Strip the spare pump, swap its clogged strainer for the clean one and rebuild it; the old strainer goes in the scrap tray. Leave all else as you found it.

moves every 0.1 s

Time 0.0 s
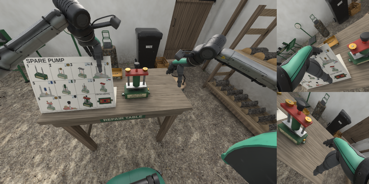C545 R549573353500600499474501597096t515488623i521606624m504606625r487607622l472604602e617543274 L455552353501600501526500403096t515512623i521394624m504394625r487393622l472396602e405539275 E485537

hold
R500497500 L500497500
R500490499e500492499 L500490499e506500500
R500481499501500500500e500483498 L501481499501500500500e510497499
R501473499e499478498 L501473498e513491498
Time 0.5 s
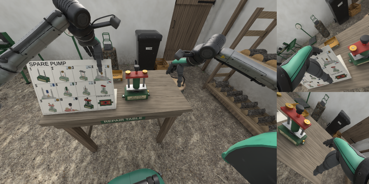C544 R548572355500600500474500597096t515488623i521606624m504606625r487607622l472604602e617545275 L455551354501600501526501403096t515512623i521394624m504394625r487393622l472396602e407543276 E485537

R501471498e498480500 L501471498e513487498
R500474499e497481500 L500473499e511484498
R499478500e498481499 L500478500e509484497
R500480501e498480499 L499481501e508484496
R500478501e498479499 L500479500e508483497
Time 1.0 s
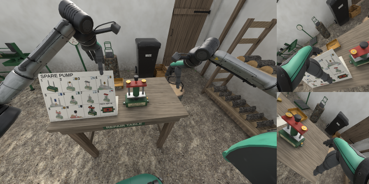C541 R547572359500600500474500596096t515488623i521606624m504606625r487607622l472604602e614548280 L454552359501600501526501403096t515512623i521394624m504394625r487393622l472396602e411548279 E485537

R500480500e499479499 L500479500e508483497
R500480500e499480499 L500480500e508484497
R500480500e499479499 L500480500e509485497
R500481500e499478499 L500481500e510486497
R499485500499500500500e499478498 L500486500499500500500e510489497
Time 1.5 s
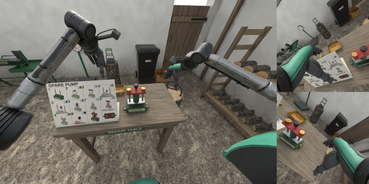C539 R546574363500600500474500596096t515488623i521606624m504606625r487607622l472604602e613549283 L453554362500600501526501403096t515512623i521394624m504394625r487393622l472396602e414552281 E485537

Re500484498 L500493501e509496498
R500498500 L500499501e506502499
hold
hold
hold
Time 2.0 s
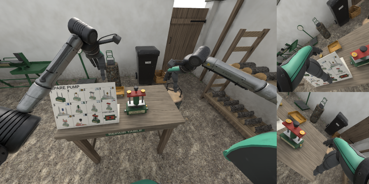C539 R546576364500600499474501596096t515488623i521606624m504606625r487607622l472604602e613548283 L453556363501600500526500404096t515512623i521394624m504394625r487393622l472396602e417554281 E485537

hold
E503500
E518500
E544500
E576501
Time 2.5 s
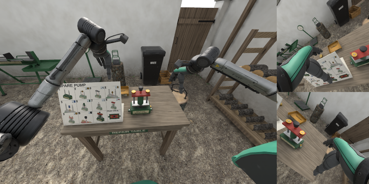C539 R557576359500600499482501598096t515488623i521606624m504606625r487607622l472604602e617548273 L464556367501600500518500402096t515512623i521394624m504394625r487393622l472396602e422554289 E490537

E609501
E636501
E657501
E668502
E670502
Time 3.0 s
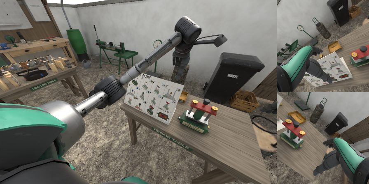C539 R628576288500600499551501586096t515488623i521606624m504606625r487607622l472604602e616548185 L563556355501600500449500414096t515512623i521394624m504394625r487393622l472396602e479554325 E531538

E662502
E644501
E619501
E586501
E551501
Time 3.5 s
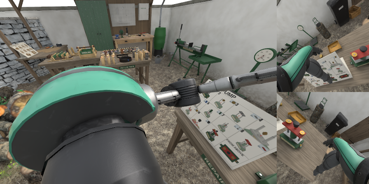C538 R637576197499600500593501536096t515488623i521606624m504606625r487607622l472604602e564548122 L627556290501600500407500464096t515512623i521394624m504394625r487393622l472396602e542554316 E569538

hold
hold
hold
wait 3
E498500
E483500
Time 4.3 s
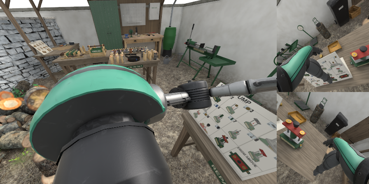C538 R635576190499600500595501532096t515488623i521606624m504606625r487607622l472604602e558548119 L629556283501600500405500468096t515512623i521394624m504394625r487393622l472396602e546554314 E572538

E455501
E420502
E386503
E361504
E347505
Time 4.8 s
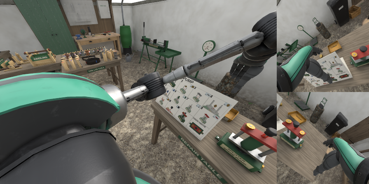C540 R638576256499600500570501571096t515488623i521606624m504606625r487607622l472604602e602547158 L591555337501600500430500429096t515512623i521394624m504394625r487393622l472396602e503554327 E545539

E346505
E357505
E380504
E414502
hold
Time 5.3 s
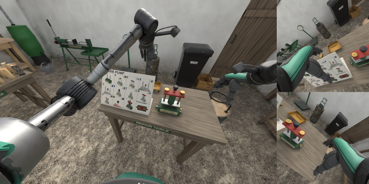C542 R594575335500600499513501599096t515488623i521606624m504606625r487607622l472604602e625547235 L508555371501600500486500401096t515512623i521394624m504394625r487393622l472396602e444553310 E508540

hold
hold
hold
hold
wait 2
R500480500
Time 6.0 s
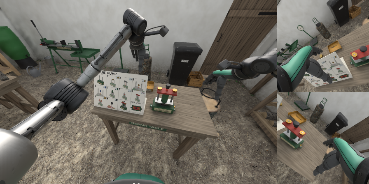C542 R589575340500600499509501600096t515488623i521606624m504606625r487607622l472604602e624547241 L502555372501600500491500400096t515512623i521394624m504394625r487393622l472396602e440553307 E505540

R500464500
R499468500
R499487499
hold
hold
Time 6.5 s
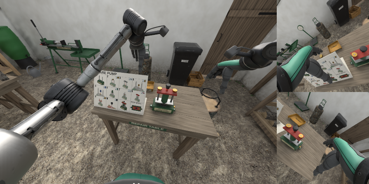C542 R589565340500600499509501600096t515488623i521606624m504606625r487607622l472604602e624546244 L502555372501600500491500400096t515512623i521394624m504394625r487393622l472396602e440553307 E505540

hold
B500502500
R500500500 B501507499
B502515498
L497500500 B503524496
B504532496
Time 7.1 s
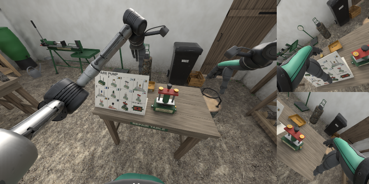C542 R589565340499600499509501600096t515488623i521606624m504606625r487607622l472604602e621546245 L502555372500600500491500400096t515512623i521394624m504394625r487393622l472396602e437553308 E505540

B505540495
B506546494
B507553492
B508558491
B508564491
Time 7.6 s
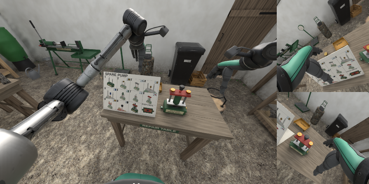C542 R589565340500600499509501600096t515488623i521606624m504606625r487607622l472604602e620546245 L501555372500600500491500400096t515512623i521394624m504394625r487393622l472396602e437553308 E505540

B509567491
B509571490
B510573489
B510575489
B510574490
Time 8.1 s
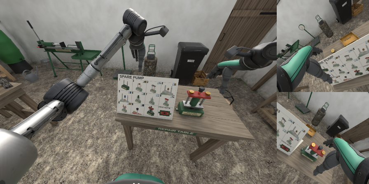C542 R589565340500600499509501600096t515488623i521606624m504606625r487607622l472604602e624546244 L502555372501600500491500400096t515512623i521394624m504394625r487393622l472396602e440553307 E505540

B509574490
B509572490
B509570490
B509566491
B508562491
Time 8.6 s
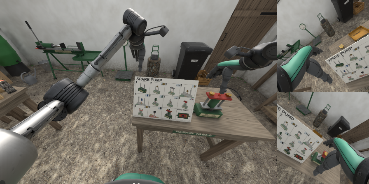C542 R589565340500600499509501600096t515488623i521606624m504606625r487607622l472604602e621546245 L502555371501600500491500400096t515512623i521394624m504394625r487393622l472396602e437553308 E505540

B507556492
B506550493
B506543494
B505537495
B504529496
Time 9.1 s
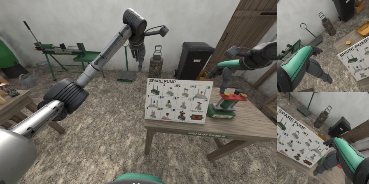C542 R589565340500600499509501600096t515488623i521606624m504606625r487607622l472604602e624546244 L502555371501600500491500400096t515512623i521394624m504394625r487393622l472396602e441553307 E505540

B502521497
B501512498
B501505498
B500504495
B500507489
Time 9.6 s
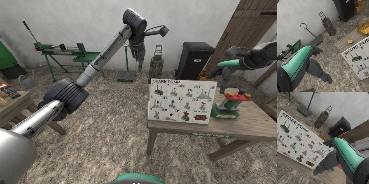C542 R589565340500600499509501600096t515488623i521606624m504606625r487607622l472604602e624546244 L502555372501600500491500400096t515512623i521394624m504394625r487393622l472396602e440553307 E505540

B500514481
B501520473
B501526466
B501530459
B501534452
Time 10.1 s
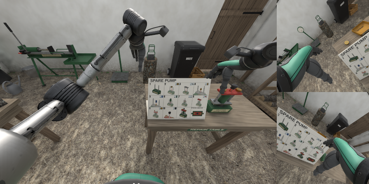C542 R589565340500600499509501600096t515488623i521606624m504606625r487607622l472604602e624546244 L502555372501600500491500400096t515512623i521394624m504394625r487393622l472396602e440553307 E505540

B502538446
B503543440
B503547434
B503551429
B503554425
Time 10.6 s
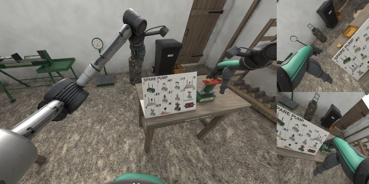C542 R589565340500600499509501600096t515488623i521606624m504606625r487607622l472604602e623546244 L502555371500600500491500400096t515512623i521394624m504394625r487393622l472396602e440553307 E505540

B504558421
B505560417
B505562414
B505563412
B505565410
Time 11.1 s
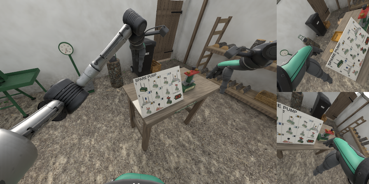C542 R589565340500600499509501600096t515488623i521606624m504606625r487607622l472604602e624546244 L502555372501600500491500400096t515512623i521394624m504394625r487393622l472396602e440553307 E505540

B506566408
B506566407
B506566408
B505565409
B505565410
